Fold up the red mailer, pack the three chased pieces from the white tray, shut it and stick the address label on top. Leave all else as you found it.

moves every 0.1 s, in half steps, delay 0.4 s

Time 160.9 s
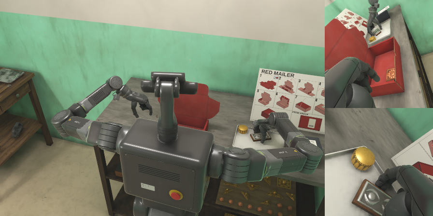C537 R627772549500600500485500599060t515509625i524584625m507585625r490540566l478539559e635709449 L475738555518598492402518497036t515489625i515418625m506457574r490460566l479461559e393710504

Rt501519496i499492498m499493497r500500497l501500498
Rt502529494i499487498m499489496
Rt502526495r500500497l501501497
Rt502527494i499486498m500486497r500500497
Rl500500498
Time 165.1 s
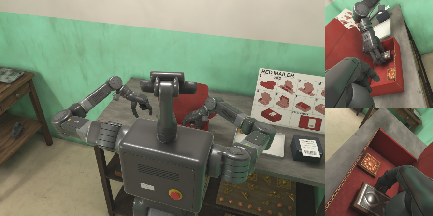C537 R538769554500600500407500536046t514515624i523576625m506577625r490543556l478542551e605714484 L475738555518598492402518497036t515489625i515418625m506457574r490460566l479461559e393710504

R503500499
hold
hold
hold
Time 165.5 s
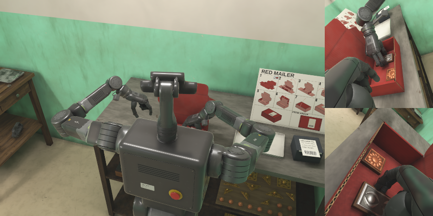C537 R538773554500600500407500536046t515515624i523576625m506576625r490543556l478542551e604716484 L475738555518598492402518497036t515489625i515418625m506457574r490460566l479461559e393710504

hold
hold
R503498497
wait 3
Rt501514498i500493499m500493498
Rt501500500i500499500m500499500
R501498498500498500500t500499500i500501500m500501500
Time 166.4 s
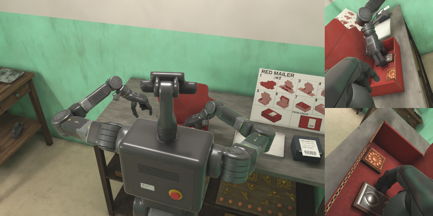C537 R538772554500600500407500536046t515515624i523576625m506576625r490543556l478542551e604716483 L475738555518598492402518497036t515489625i515418625m506457574r490460566l479461559e393710504

Rt500499500i500502500m500502500
Rt500499500i500503500m500503500
Rt500498500i500503500m500503500
Rt500493500i500508500m500509500r500498503l501498502
Rt500492500i500509500m500513500r500497504l500499502
Rt500495500m500513500r500498507l501498505
Rm500509500l500500504
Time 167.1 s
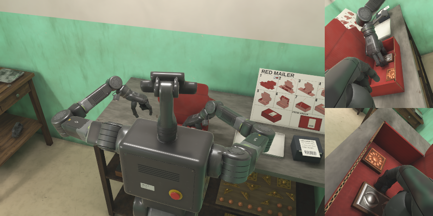C537 R538772554500600500407500536051t515512624i523578625m506578625r490543556l478542551e604716484 L475738555518598492402518497036t515489625i515418625m506457574r490460566l479461559e393710504

Rr500500504l500499503
Rm500501500r500500502l500500502
Rm500499500r500500502l500500502
Rm500498500r500500502
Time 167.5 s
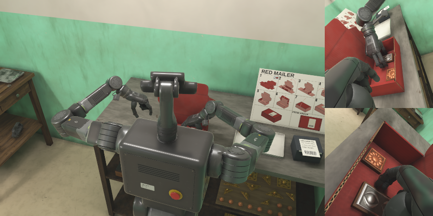C537 R538772554500600500407500536069t515505625i523587625m506590625r490540560l478540554e604716484 L475738555518598492402518497036t515489625i515418625m506457574r490460566l479461559e393710504

R503474497m500497500
R503428497m500497500l500500501
R513396495500502500500m500497500
R529396486500506500500m500497500e537446494
R556420475500514500500l501499501
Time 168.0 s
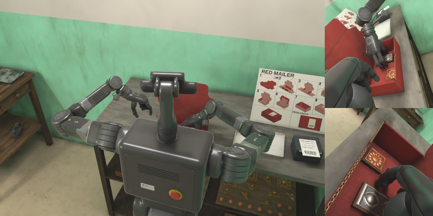C537 R538773554500600500407500536071t515505624i523588625m506593625r490540565l478540558e604716484 L475738555518598492402518497036t515489625i515418625m506457574r490460566l479461559e393710504

R581454462500522500500
R599480454499528502500
R603496454497530501500
R604504469498532499500e558490429
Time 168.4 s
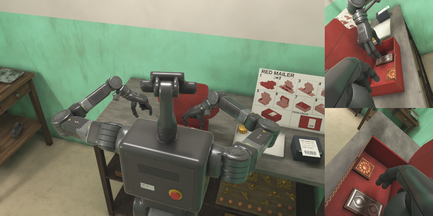C537 R541754553500600501407500538069t515505625i523588625m506590625r490540566l478540559e609708483 L475738555518598492402518497036t515489625i515418625m506457574r490460566l479461559e393710504

R607510492500532500500e541492441
R603518517500532500500e524500462
R599524539500532500500e509504484
R597526549500532500500
